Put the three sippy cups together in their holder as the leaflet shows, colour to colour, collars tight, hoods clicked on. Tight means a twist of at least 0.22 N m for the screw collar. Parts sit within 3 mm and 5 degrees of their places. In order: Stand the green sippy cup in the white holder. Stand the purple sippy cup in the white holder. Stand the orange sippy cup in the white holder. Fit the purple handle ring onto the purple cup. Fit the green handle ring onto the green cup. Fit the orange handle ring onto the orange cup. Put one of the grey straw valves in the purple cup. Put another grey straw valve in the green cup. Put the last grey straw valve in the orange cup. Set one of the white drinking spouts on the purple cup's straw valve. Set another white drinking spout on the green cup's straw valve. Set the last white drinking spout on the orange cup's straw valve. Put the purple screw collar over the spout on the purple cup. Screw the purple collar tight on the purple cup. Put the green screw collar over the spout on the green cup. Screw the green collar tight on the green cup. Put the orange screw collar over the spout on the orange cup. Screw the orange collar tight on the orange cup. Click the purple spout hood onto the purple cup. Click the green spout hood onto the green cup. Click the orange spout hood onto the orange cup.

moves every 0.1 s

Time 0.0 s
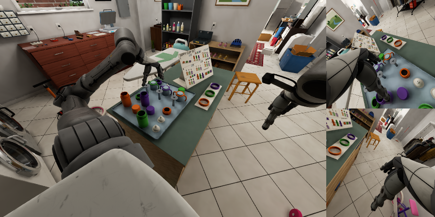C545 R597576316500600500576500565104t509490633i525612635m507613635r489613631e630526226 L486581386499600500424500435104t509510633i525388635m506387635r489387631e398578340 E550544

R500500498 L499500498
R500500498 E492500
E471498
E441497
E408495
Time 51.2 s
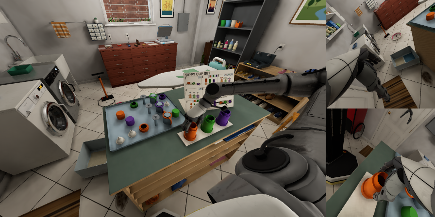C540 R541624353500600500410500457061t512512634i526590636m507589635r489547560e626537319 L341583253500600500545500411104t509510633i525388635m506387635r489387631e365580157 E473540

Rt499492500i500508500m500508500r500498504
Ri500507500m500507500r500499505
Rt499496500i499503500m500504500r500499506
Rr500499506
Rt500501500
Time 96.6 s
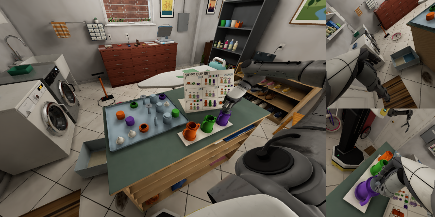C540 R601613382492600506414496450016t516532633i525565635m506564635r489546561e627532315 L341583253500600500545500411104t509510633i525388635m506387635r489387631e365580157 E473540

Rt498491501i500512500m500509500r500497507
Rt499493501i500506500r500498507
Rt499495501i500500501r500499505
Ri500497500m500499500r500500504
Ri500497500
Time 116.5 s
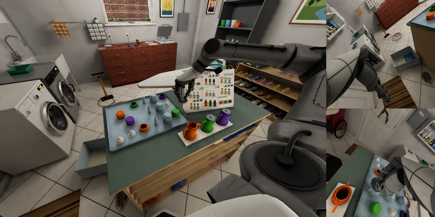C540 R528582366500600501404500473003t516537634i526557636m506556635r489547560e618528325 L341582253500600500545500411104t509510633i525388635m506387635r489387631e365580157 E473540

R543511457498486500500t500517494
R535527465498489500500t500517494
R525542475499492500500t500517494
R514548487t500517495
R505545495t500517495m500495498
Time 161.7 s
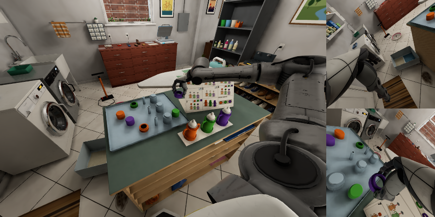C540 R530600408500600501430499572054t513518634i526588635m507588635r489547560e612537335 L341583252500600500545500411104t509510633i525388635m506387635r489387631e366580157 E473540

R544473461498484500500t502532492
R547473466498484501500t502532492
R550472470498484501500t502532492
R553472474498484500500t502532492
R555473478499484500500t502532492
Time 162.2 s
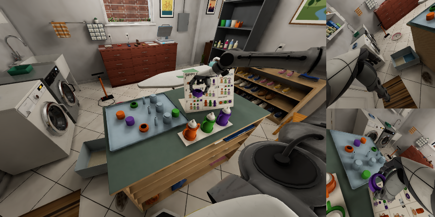C540 R556586392500600501413499549054t513518634i526587635m507588635r489547560e627524312 L341583253500600500545500411104t509510633i525388635m506387635r489387631e365580157 E473540

R556473483499484500500t502532492
R558474486498485500500t502532492
R559479487498485500500t502532492
R561486487499484500500t502532492
R558503488499485500500t502532492
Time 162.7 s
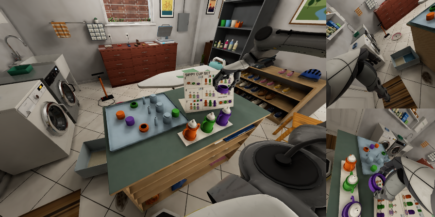C540 R587576385499600501402499522054t513518634i526587635m507588635r489547560e631519299 L341583253500600500545500411104t509510633i525388635m506387635r489387631e365580157 E473540

R552522489499487500500t502532492
R539542492499490499500t502532492
R525554495499494499500t502532492
R512554497499497499500t502532492
R505547498t502532492
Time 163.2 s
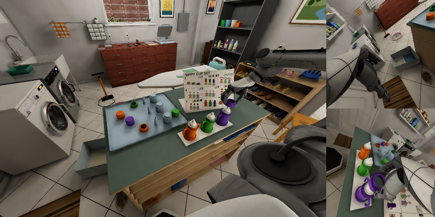C540 R602600382499600499400499509054t513518634i526587635m507588635r489547560e630521302 L341583253500600500545500411104t509510633i525388635m506387635r489387631e365580157 E473540

R501533498t502532492
R500519498t502532492
R500510498t503532492
R500505499t503532492
Rt503532492
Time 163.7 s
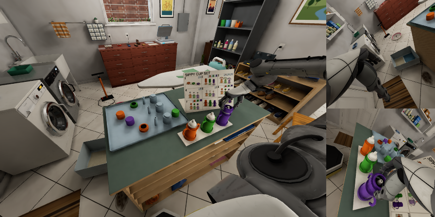C540 R602609382500600499400500509054t513518634i526588635m507588635r489547560e630523305 L341583253500600500545500411104t509510633i525388635m506387635r489387631e365580157 E473540

Rt503532492
Rt503532492
Rt503532492
Rt503532492
Rt503532492
R499499499t503532492i497483498
Rt503532492
R499499499t503532492
Rt502532492
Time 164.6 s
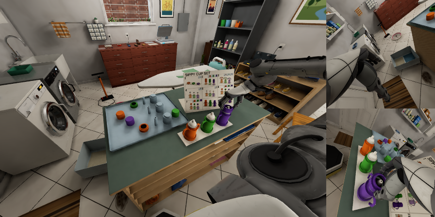C540 R602609382500600499400500509054t513518634i525588635m507588635r489547560e630523305 L341583253500600500545500411104t509510633i525388635m506387635r489387631e365580157 E473540

Rt502532492
Rt502532492
R501499499501500500500t502532492
R502499499502500500500t502532492
R502500499502500500500t502532492
Rt502532492
R501501499t502532492
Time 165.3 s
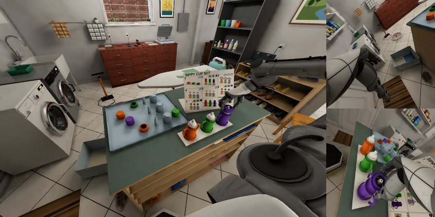C540 R602609382500600502400500509054t513518634i525588635m507588635r489547560e630523304 L341583253500600500545500411104t509510633i525388635m506387635r489387631e365580157 E473540

R500503499t502532492
R500505499t502532492
R500505499t502532492
R500505499t502532492
R500505498t502532492
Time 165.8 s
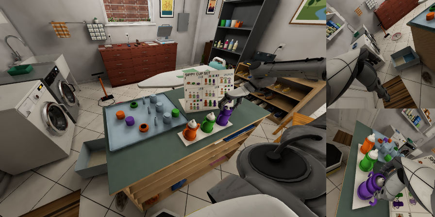C540 R602612382500600502400499509054t513518634i525588635m507588635r489547560e630524305 L341583253500600500545500411104t509510633i525388635m506387635r489387631e365580157 E473540

R501505498t502532492i499482498
R501505498t501531492
R500499499t501531492
Rt501531492
Rt501531492
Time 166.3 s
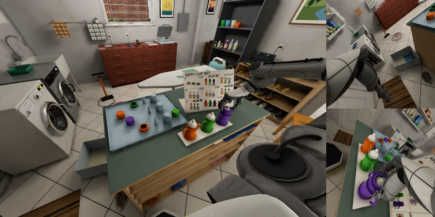C540 R602612382500600502400500509054t513518634i526588636m507588635r489547560e630524306 L341583253500600500545500411104t509510633i525388635m506387635r489387631e365580157 E473540

Rt501531492
Rt501531492i498482497
Rt501531492
Rt501531492
Rt501531492
Rt501532492
Rt501532492
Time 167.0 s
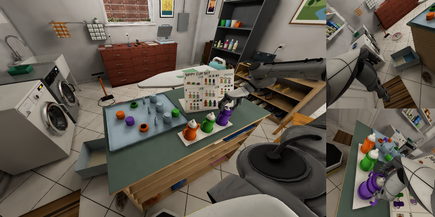C540 R602613382500600502400500509054t513518634i526587635m507588635r489547560e630524306 L341583253500600500545500411104t509510633i525388635m506387635r489387631e365580157 E473540

Rt501532492
Rt501532492
Rt501532492
R500502499t501532492
R500506498t501532492
R500507498500508501500t501532492e505503495
R500505498500523500500t501532492i498483498
R499505498500537500500t501532492
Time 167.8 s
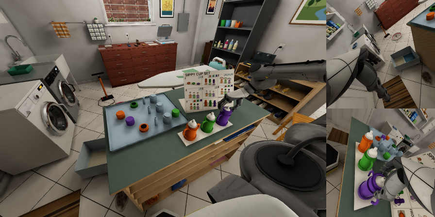C540 R602614382500600502403500524054t513518634i526587635m507588635r489547560e632524302 L341583253500600500545500411104t509510633i525388635m506387635r489387631e366580157 E473540

R500505496500542500500t501532492
R501506497500541500500t501532492
R500505498501532501500t501532492
R500505498501522501500t501532492
R500505499500517500500t501532492
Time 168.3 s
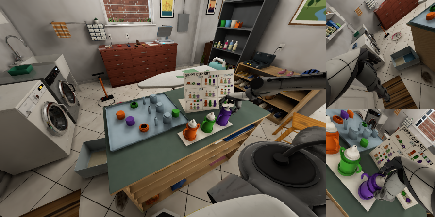C540 R602614382501600502436499576054t513518634i526587635m507588635r489547560e634519291 L341583253500600500545500411104t509510633i525388635m506387635r489387631e365580158 E473540

R500505499500517500500t501532492
R501505499501517500500t501532492e496490499
R501504499501516500500t501532492e498494498
R500505498500518501500t501532492e502502496
R499505498500523501500t501532492
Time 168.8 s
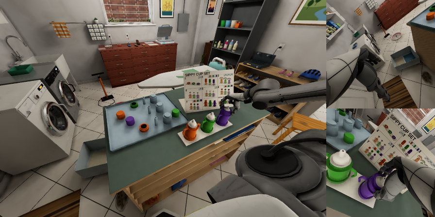C540 R602614382502600501459500591054t513518634i526587635m507588635r489547560e633515289 L341583253500600500545500411104t509510633i525388635m506387635r489387631e366580158 E473540

R499505499500526501500t501532492
R499505499500528501500t501532492
R499505499500535500500t501532492
R499505500500545500500t501532492
R499505500500552500500t501532492
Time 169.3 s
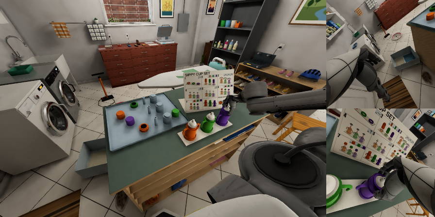C540 R602614382501600500524499597054t513518634i526587635m507588635r489547560e635521290 L341583253500600500545500411104t509510633i525388635m506387635r489387631e365580158 E473540

R498505501500554500500t501532492
R499505501500549499500t501532492
R499505500499543499500t501532492
R499503500499529499500t501532492
R500500500499513499500t500530493i498484498m500486497
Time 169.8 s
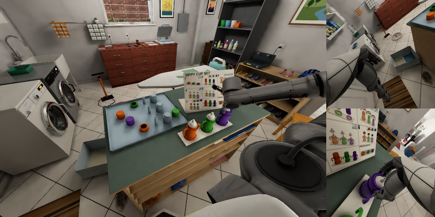C540 R601614382501600500587499549054t513518634i526588635m507588635r489547560e630525307 L341583253500600500545500411104t509510633i525388635m506387635r489387631e365580158 E473540

R500499499t500515498i499492499m500493499
R501499499t500499500i501500500m500499500
Ri500501500m500501500
hold
Rt500501500i499501500m500501500
Rt500499500i500501500m500501500
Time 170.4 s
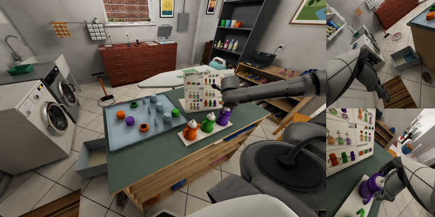C540 R601614382501600499589499547059t513515634i526590635m507590635r489547560e630526307 L341583253500600500545500411104t509510633i525388635m506387635r489387631e365580157 E473540

R500499499t499495500i500505500m500505500r500499501
Rt499491500i500507500m500507500r500498505
Rt499494500i500505500m500505500r500497507
Rt500498500i500501500m500501500r500497507
R501495500500490500500i500498500m500498500r500499506
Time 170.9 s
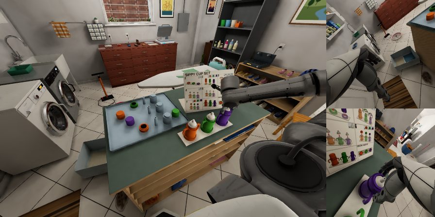C540 R601614382501600499588499548071t512508634i526596636m507596635r489543568e630526307 L341583253500600499545500411104t509510633i525388635m506387635r489387631e365580157 E473540

R502489500501475501500i499500500m500499500r500500504
R502486499501462502500t501504500i500497500m500497500
R501487498500453501500t501507500i500494500m500494500e514491456
R501491498500448501500t502510500i500491500m500491500
R501496499501446502500t501504500i500490500m500489500
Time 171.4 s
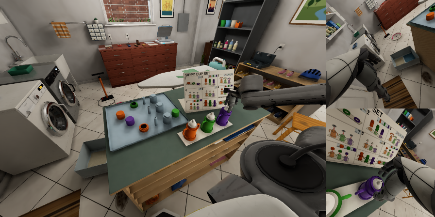C540 R601608382501600499527501596055t513516634i526588636m507588635r489544571e635521290 L341583253500600500545500411104t509510633i525388635m506387635r489387631e365580158 E473540

R501498499501452501500t500503500i500495500m500495500
R501498499501464501500t500503500i500495500m500496500
R501498499501471501500t500508499m500497499
R501498499500473501500t500499500i500498500m500499500
R502498499500475501500t500499500i500499500
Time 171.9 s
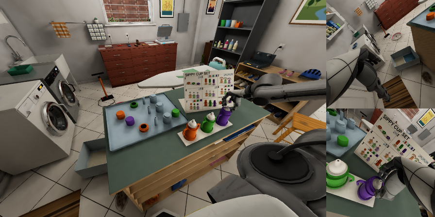C540 R601608382501600500464501593045t514520634i526582636m507581635r489544571e634516284 L341583253500600500545500411104t509510633i525388635m506387635r489387631e365580157 E473540

R502499500500475501500t500498501
R500500499500475500500
R499499499500475500500t500501500
R500499498499472500500
R500500498499463500500
